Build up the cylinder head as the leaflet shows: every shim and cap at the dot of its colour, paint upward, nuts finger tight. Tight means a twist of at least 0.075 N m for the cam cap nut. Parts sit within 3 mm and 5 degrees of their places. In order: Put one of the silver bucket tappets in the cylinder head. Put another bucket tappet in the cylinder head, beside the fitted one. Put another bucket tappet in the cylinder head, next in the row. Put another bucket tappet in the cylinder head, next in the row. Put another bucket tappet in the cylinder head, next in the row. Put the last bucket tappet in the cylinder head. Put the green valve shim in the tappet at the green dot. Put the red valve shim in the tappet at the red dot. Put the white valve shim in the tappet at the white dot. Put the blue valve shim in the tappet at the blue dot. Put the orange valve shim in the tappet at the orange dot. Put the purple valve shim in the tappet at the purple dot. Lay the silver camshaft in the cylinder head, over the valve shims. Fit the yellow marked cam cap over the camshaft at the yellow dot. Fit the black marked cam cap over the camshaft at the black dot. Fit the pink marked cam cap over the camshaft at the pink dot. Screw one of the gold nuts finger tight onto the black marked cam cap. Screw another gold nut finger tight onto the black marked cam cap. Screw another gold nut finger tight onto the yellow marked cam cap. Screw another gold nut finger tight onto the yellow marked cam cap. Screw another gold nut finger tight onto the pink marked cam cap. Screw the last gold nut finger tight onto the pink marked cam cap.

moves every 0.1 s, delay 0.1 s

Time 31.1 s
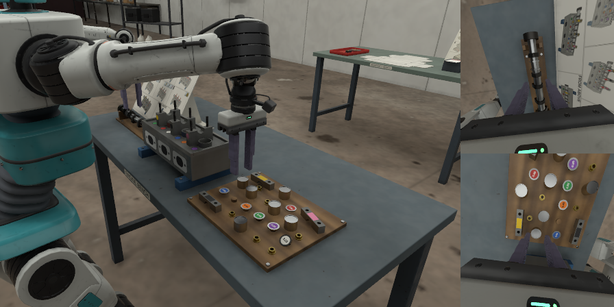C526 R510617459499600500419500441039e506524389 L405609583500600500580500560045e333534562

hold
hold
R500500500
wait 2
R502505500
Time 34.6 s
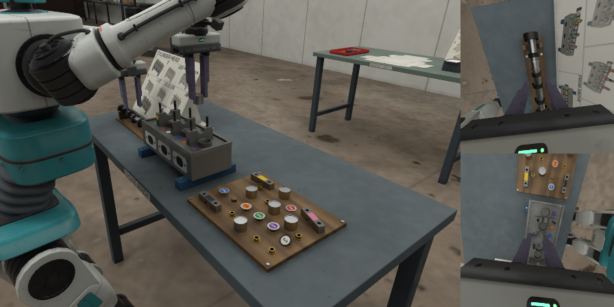C526 R474573497500600499420499441030e493500428 L405609582500600500580500560045e333534562

R462500539
R462500539
R463502539
R465511536
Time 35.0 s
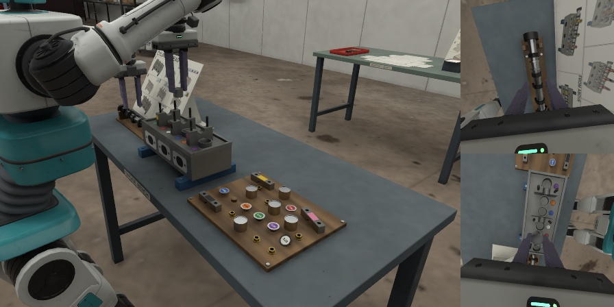C526 R457573514500600499420499441030e481501447 L405609583500600500580500560045e333534562

R470522532
R481535521
R492542509
R499536503
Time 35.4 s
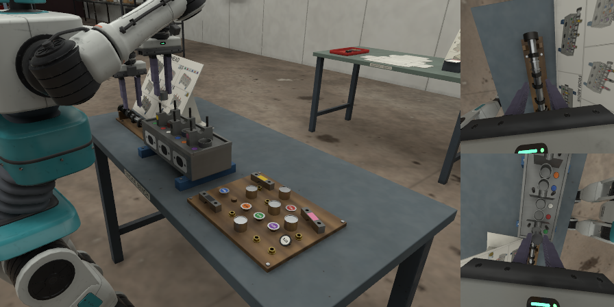C526 R446584526500600499420499441030e475509458 L405609583500600500580500560045e333534562

R501524500
R500511499e500501501
R500503500
hold
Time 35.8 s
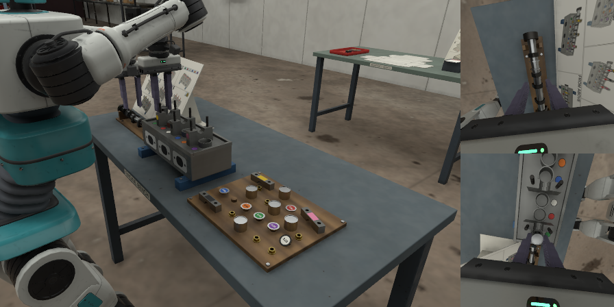C526 R446593526500600500420500441030e475511458 L405609583500600500580500560045e333534562

hold
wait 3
R502502499
R503505499
R502507499
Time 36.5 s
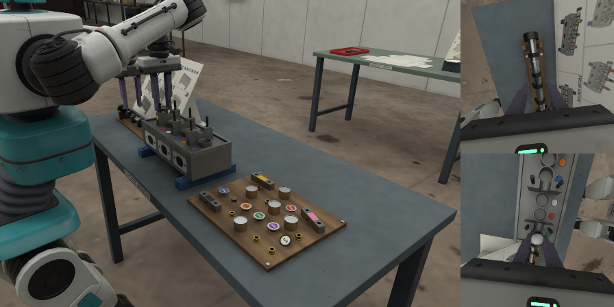C526 R446594526500600500420500441030e475511458 L405609583500600500580500560045e333534562

R500508500
R500510500
R500510500
R500506500
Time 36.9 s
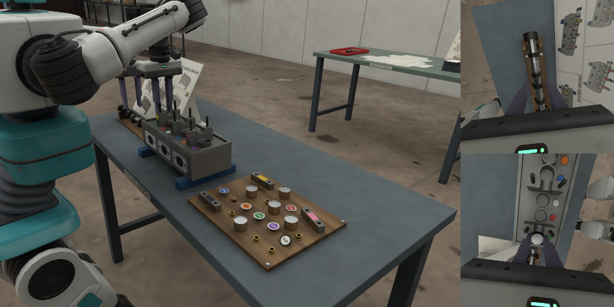C526 R447597526500600500420500441030e476513459 L405609583500600500580500560045e333534562

hold
hold
R500500500500500500510
R500500500500500500508
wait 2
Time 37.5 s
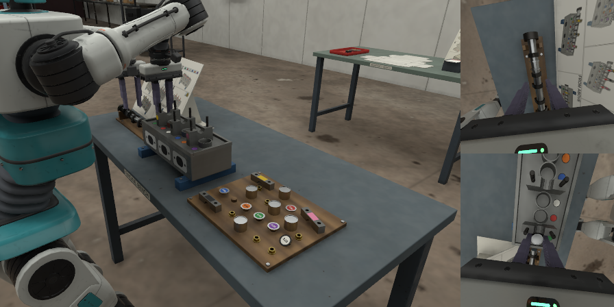C526 R447599526500600500420500441034e476513459 L405609583500600500580500560045e333534562

hold
hold
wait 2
R500491500
R500480500
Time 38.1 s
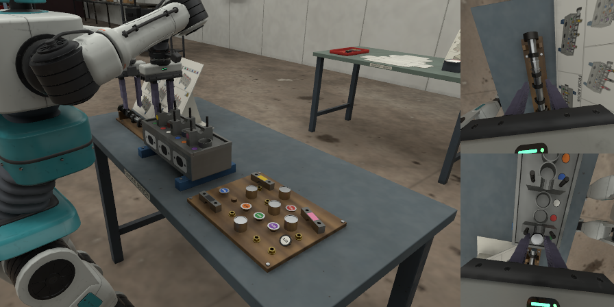C526 R447599526500600500420500441038e476513459 L405609583500600500580500560045e333534562

R500468500
R501461499
R505464494
R511473488
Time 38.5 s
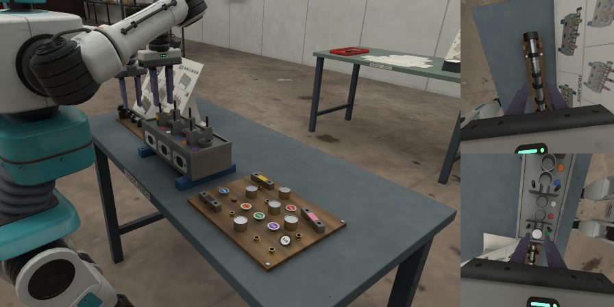C526 R447584525500600500419500441038e476506455 L405609583500600500580500560045e333534562

R520486478
R527496469
R532500463
R534500460e526494459
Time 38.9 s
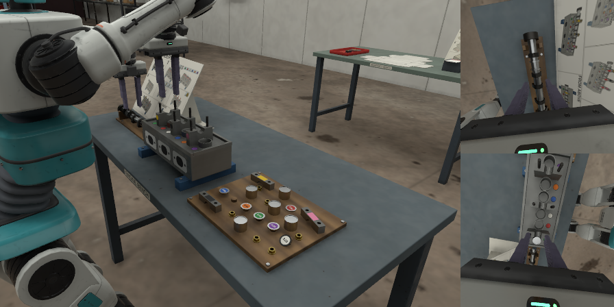C526 R457579514500600500420500441038e486503442 L405609583500600500580500560045e333534562

R535500460
R535500460
R536501460
R535502460
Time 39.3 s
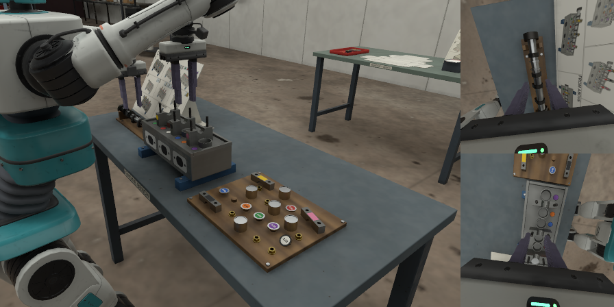C526 R470579499500600501420500441038e494502428 L405609583500600500580500560045e332534562

R534505461e514506457
R534509461e511507458
R534514462
R532519463
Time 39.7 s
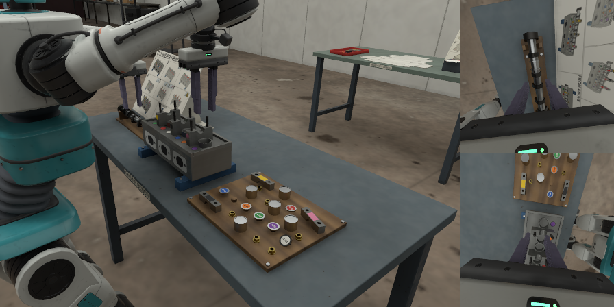C526 R488582479500600501420500441038e502507403 L405609583500600500580500560045e333534562

R531524465
R530528467
R529530467
R529530467e499516470
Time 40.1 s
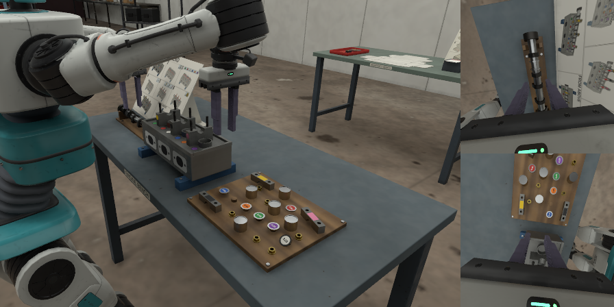C526 R501593464500600500420500441038e504516388 L405609583500600500580500560045e333534562

R528530467
R528529469
R523533474
R517535481
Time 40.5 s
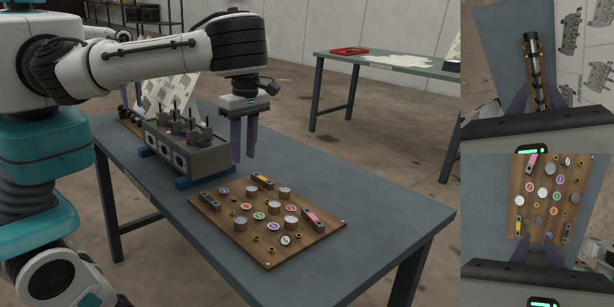C526 R512604452500600500420500441038e503521379 L405609582500600500580500560045e333534562

R510530489e500514494
R504521496e501511499
R501510499
hold
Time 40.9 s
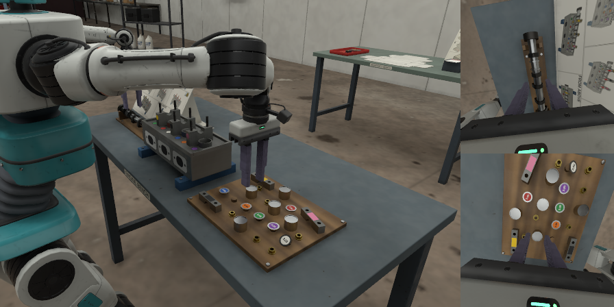C526 R517618446500600500420500441038e503528376 L405609583500600500580500560045e333534562

hold
hold
hold
R499506501
R497511502
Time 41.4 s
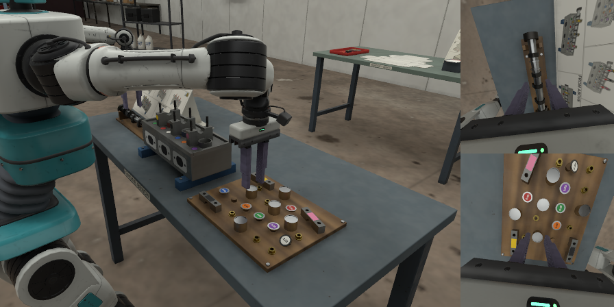C526 R517619446500600500420500441038e503528376 L405609582500600500580500560045e333534562

R498512501
R500510501
R500506500
hold
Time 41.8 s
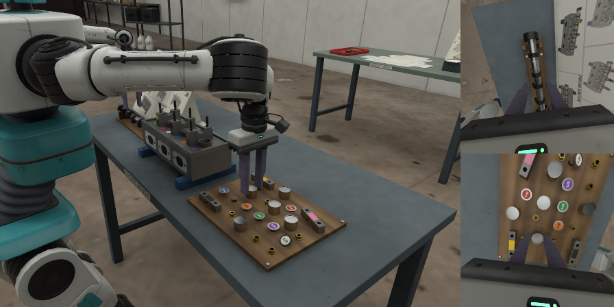C526 R517623446500600500419500441038e503529377 L405609583500600500580500560045e333534562

R500500500
R500500500500500500462
hold
hold
hold
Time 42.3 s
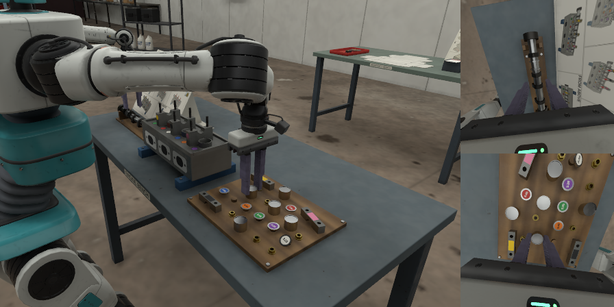C526 R516623446500600500419500441030e503529377 L405609583500600500580500560045e333534562

hold
hold
R500492500
R500481501
R498469502
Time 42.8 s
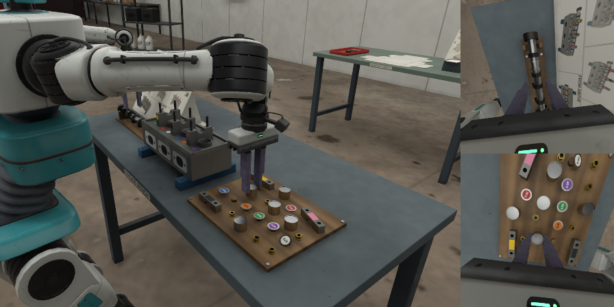C526 R516619447500600500419500441030e503528377 L405609583500600500580500560045e333534562

R495460505
R489457512
R483459520e502483513
R479460524e502479518
